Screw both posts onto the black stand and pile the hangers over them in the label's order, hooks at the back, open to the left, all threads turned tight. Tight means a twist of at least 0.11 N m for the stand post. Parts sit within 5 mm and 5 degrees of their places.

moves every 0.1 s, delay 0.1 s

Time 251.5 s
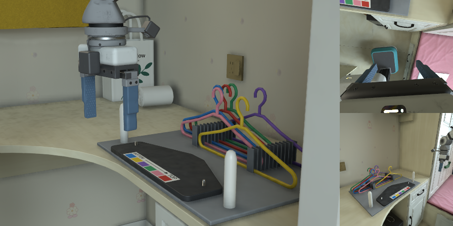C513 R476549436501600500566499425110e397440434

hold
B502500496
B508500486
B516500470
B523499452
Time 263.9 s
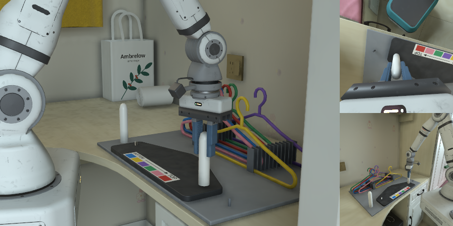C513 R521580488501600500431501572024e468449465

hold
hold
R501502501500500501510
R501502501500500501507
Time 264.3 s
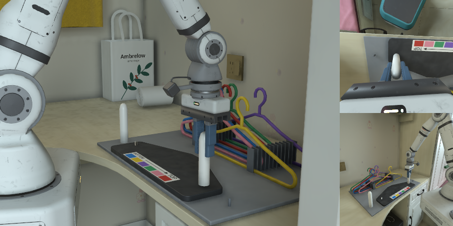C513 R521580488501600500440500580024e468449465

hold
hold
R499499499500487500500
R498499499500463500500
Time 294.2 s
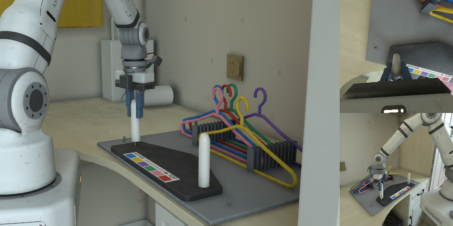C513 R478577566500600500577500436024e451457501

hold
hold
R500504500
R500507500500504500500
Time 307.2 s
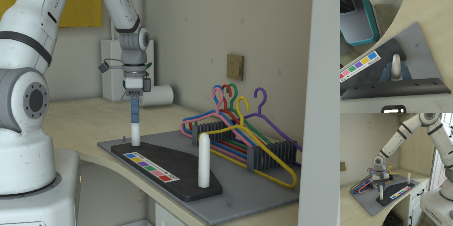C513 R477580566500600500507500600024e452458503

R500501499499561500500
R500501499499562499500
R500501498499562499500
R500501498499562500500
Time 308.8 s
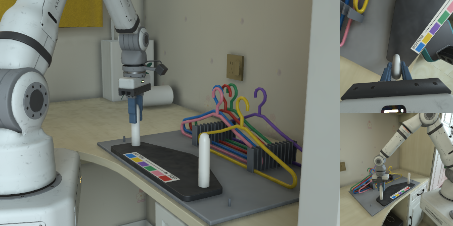C513 R478580566501600500451501413024e451458502

R498500499500562501500
R498500500500562501500
R499500500500561501500
R499500500500548501500
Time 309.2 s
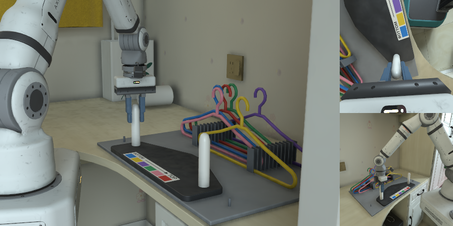C513 R478580566501600500401501483024e451458502

R499500500500525501500
hold
hold
hold
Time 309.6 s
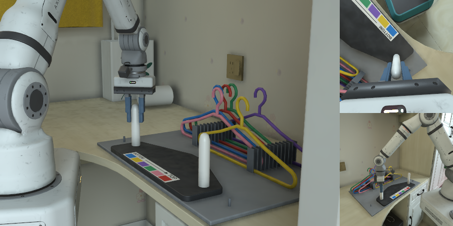C513 R478580566501600500401501516024e452458502

R499500500500500501510
R499500500500500501507
hold
hold
R500500500500486500500
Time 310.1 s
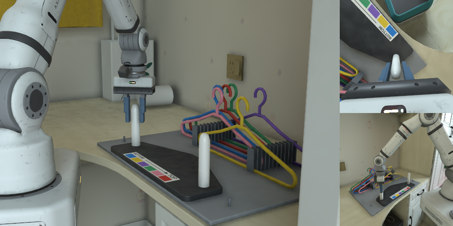C513 R477580566500600500401500516031e452459503

R500500500500463500500
R500500500500445500500
R500500500500439501500
R500500500500439501500
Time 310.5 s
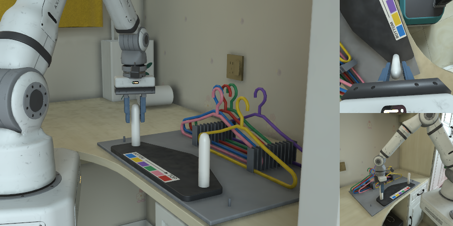C513 R477580566500600500404500471031e452459503

R500499500501439501500
R500499500501438500500
R500500500500438500500
R500500500500438500500
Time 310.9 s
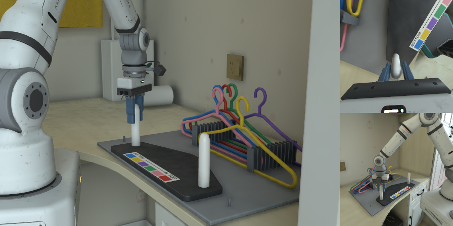C513 R477580566500600500463500407031e452458502

R500500500500439501500
R500500500500439501500
R500500500500438500500
R500500500501438500500
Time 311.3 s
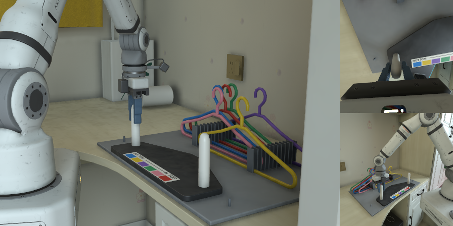C513 R477580566500600500549500413031e452459503

R500499499501438501500
R500500500500439501500
R500500500500439500500
R500500500500438500500
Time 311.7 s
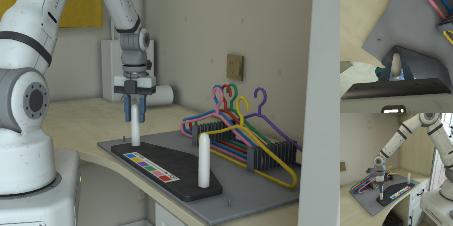C513 R477580566499600500599501484031e452459503

R500499500500438500500
R500500500500438500500
R500500500501439500500
R500500500501439501500
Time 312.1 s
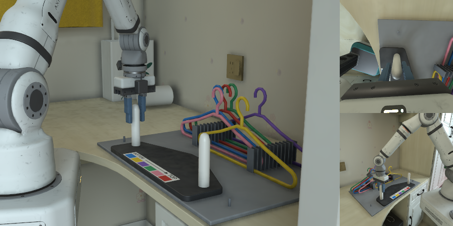C513 R477580566500600499574500567031e452459503

R500500500500438501500
R500500500500438500500
R500500500501438500500
R500499500501439500500
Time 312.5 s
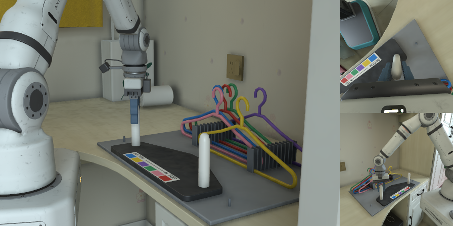C513 R477580566500600500494500600031e452459503

R500500500500439500500
R500500500500452500485
R500500500500475500500
hold
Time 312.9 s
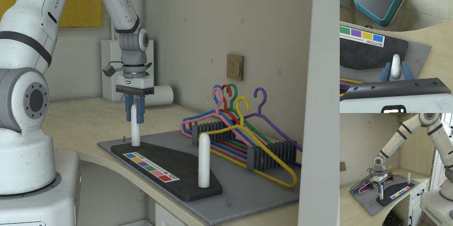C513 R477580566500600500422500563030e452459503

hold
R500501500500514500500
R500504500500538500500
R500505500500555500490
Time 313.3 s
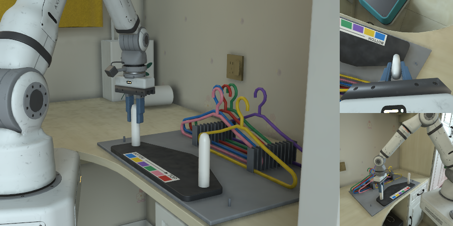C513 R478580566500600500423500563024e452459503

R500505500500561500500
R500505499499562500500
R500505499499562500500
R500505499499562500500
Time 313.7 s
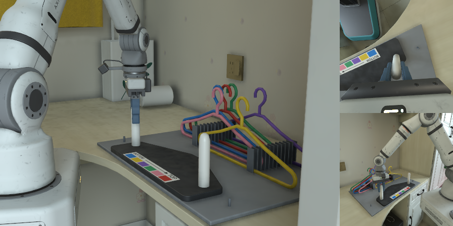C513 R477580566500600500495500600024e452459503

R500505499499563500500
R500505499499563500500
R500505498499562500500
R500505498499562500500
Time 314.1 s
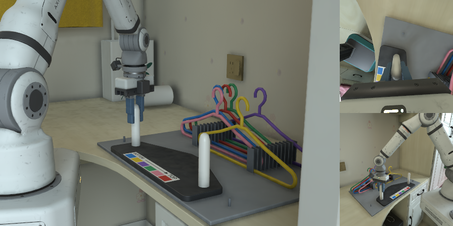C513 R477580566500600501575500566024e452459503

R500505498498562500500
R499505498498562500500
R499505498499563500500
R499505498499563501500
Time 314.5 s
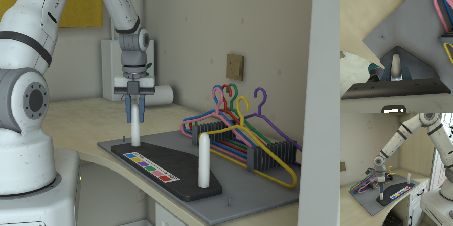C513 R478580566500600501599500484024e452459503

R499505498499562501500
R499505498499562501500
R499505498499563501500
R498505499499563501500
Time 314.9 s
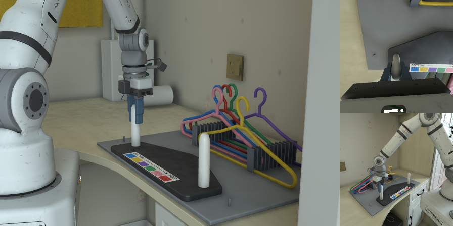C513 R478581566501600501549500413024e452459503

R498505499499562501500
R498505499499562501500
R498505499499562501500
R498505499500563501500
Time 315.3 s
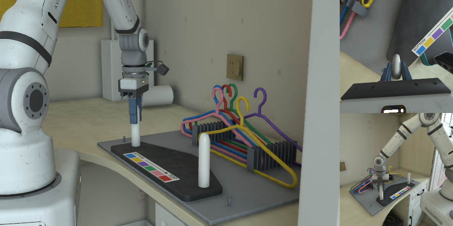C513 R478581566501600500463501407024e452459503

R499504499500564501500
R500504498499565500500
R500504498499564500500
R499504498499551500500
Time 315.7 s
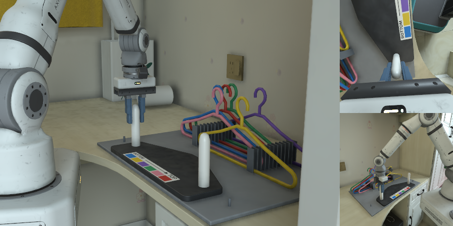C513 R478581566500600501405500470025e452459503

R499503499500528500500
hold
hold
hold
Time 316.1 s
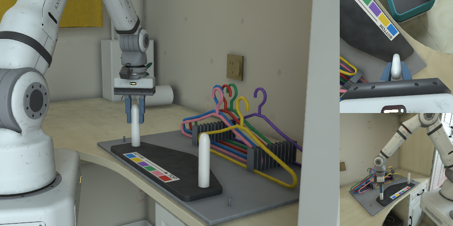C513 R478581566500600500401500513024e452459503

R499503498499503501540
hold
hold
R500502500500502500500
R500500500
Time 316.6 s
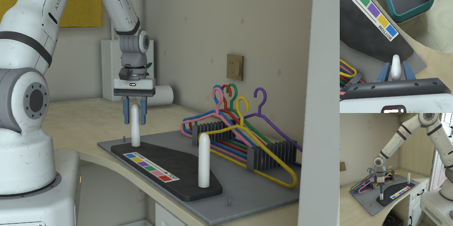C513 R477582566500600500401500515041e452459503

hold
hold
hold
R500494500500493500500
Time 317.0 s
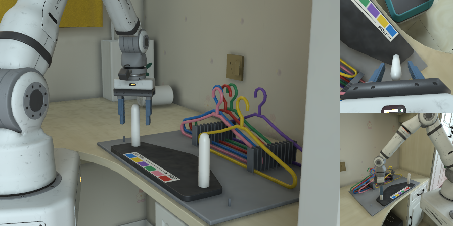C513 R477582566500600500401500516064e452459503

R500483500500480499500
R501474501501466499500
R501472501501456498500
R501472500500450498500
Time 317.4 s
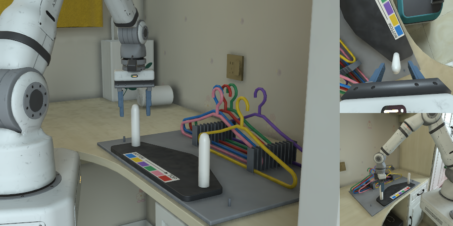C513 R478574566501600501402501481064e450457500

R500471500500448497500
R500471500499449497500
R501471500499449497500
R502472501498448497500
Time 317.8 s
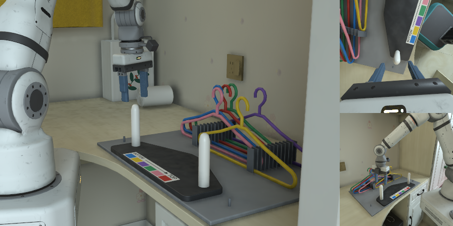C513 R478562566505600502441505420064e447452493

R503472501498448497500
R507473502498449496500
R514476503498449496500
R520483503497449496500
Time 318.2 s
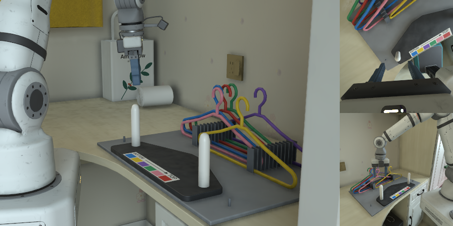C513 R480550567508600505512504401064e445449488

R525490504496449496500
R528496505496448495500
R530499505496448495500
R529500505496449494500
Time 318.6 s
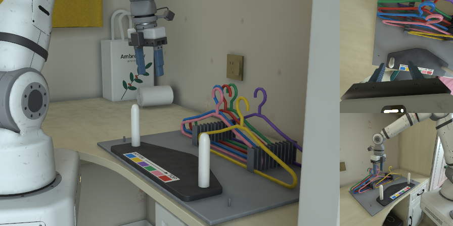C513 R491546568511599506577496436064e448450488

R529500505495449494500
R529499505494449494500
R529500504494449494500
R529500505494449494500
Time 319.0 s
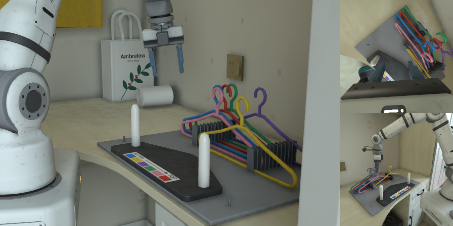C513 R503546571514599507599486505064e453452491

R529500505494449493500
R529500505493449493500
R529500504493449493500
R529500505492449493500
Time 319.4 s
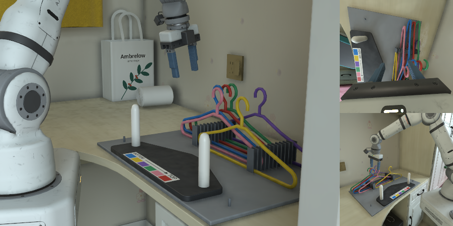C513 R515546573517598509568481571064e458455494

R529500505492449492500
R528500505492450492500
R529499504491450492500
R526503504491453493500
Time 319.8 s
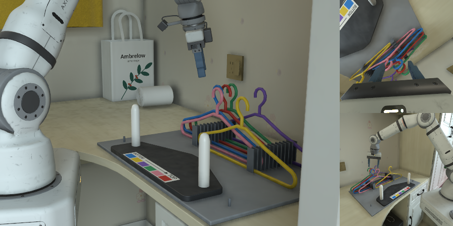C513 R527546575520597511500488599064e464459496

R521509504492460494500
R513509502495473495500
R505505501498487497500
hold
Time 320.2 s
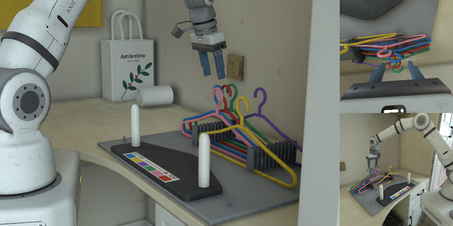C513 R535549576522597512452500588064e468463499

hold
hold
R503513501
R506526503
R508533504
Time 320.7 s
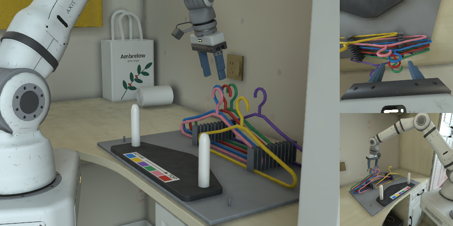C513 R535551576523597513451500587064e469463500

R507530503500500500460
R504518502500500500460
R502506501500500500460
R500500500500500500460
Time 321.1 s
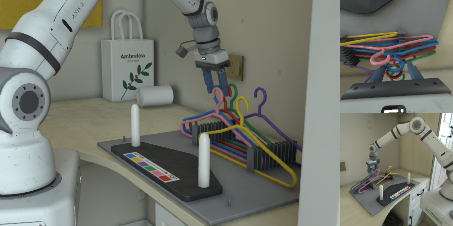C513 R538563578522597512451500587056e473468504

R499499500500500500490
R500500500500500500490
R500497500500500500490
R500486500
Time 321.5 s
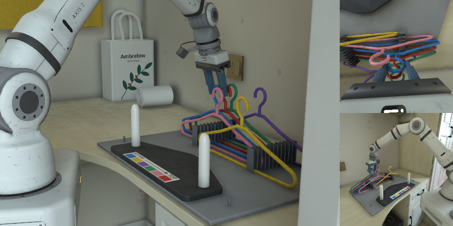C513 R538563578522597512451500587049e473468504

R500471500
R500455500
R500443500
R500437500
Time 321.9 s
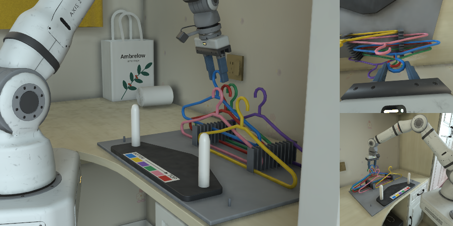C513 R538549578522597512451500587049e471466501

R500436500
R500437500
R499439500501501500500
R495447494500507500500
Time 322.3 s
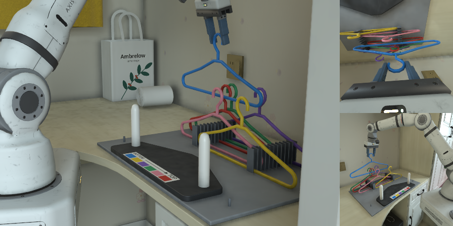C513 R538522578522597512451500587049e468462498

R489458486500516500500
R481476475500529499500
R474491466500541500500
R472499463499547500500
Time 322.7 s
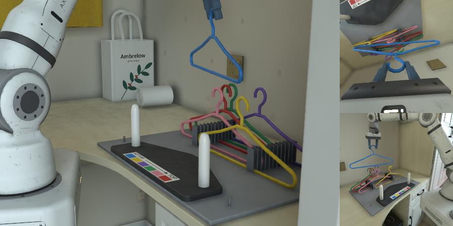C513 R533508570526597505481500598049e464457494

R474502465499549500500
R476503466499550500500
R476502466499550500500
R477502467499549500500
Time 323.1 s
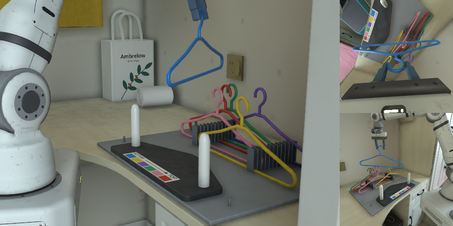C513 R522508555523597487550500587049e456451487

R479503469500549500500
R481504471500549501500
R482503472500549501500
R483503474499550500500
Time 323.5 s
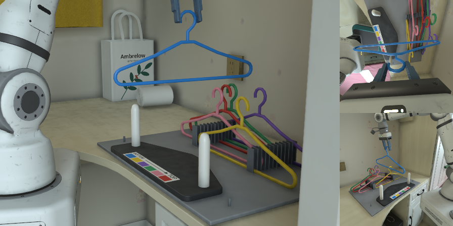C513 R513509542509597476594500533049e454449482

R483503475499550500500
R483505477499548501500
R482507479498546501500
R481508483496542503500
